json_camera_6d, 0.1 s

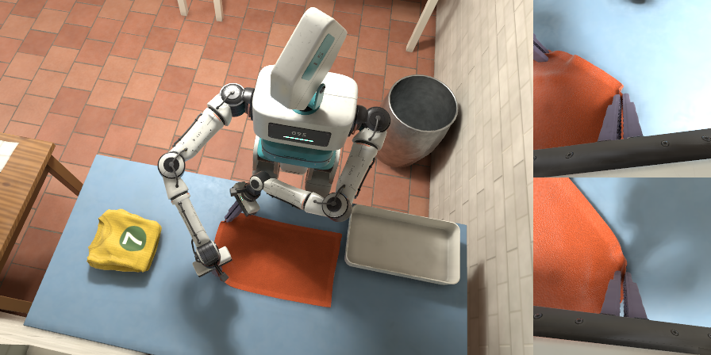R -187 361 1502, 2 47 88, -88 42 -20, 6. L -152 164 1586, -50 58 64, -49 -80 35, 5. Base. Camera 1536, 1 -41 -91
{"right": {"position": [-0.187, 0.361, 1.502], "rotation": [0.470, 0.777, -0.419, -0.882, 0.424, -0.204], "gripper": 0.006}, "left": {"position": [-0.152, 0.164, 1.586], "rotation": [-0.714, 0.139, -0.687, -0.490, -0.800, 0.347], "gripper": 0.005}, "base": [0.000, 0.000, 0.000]}

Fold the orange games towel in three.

{"right": {"position": [-0.186, 0.363, 1.506], "rotation": [0.470, 0.778, -0.418, -0.883, 0.425, -0.200], "gripper": 0.007}, "left": {"position": [-0.151, 0.169, 1.590], "rotation": [-0.718, 0.142, -0.682, -0.493, -0.795, 0.353], "gripper": 0.006}, "base": [0.000, 0.000, 0.000]}
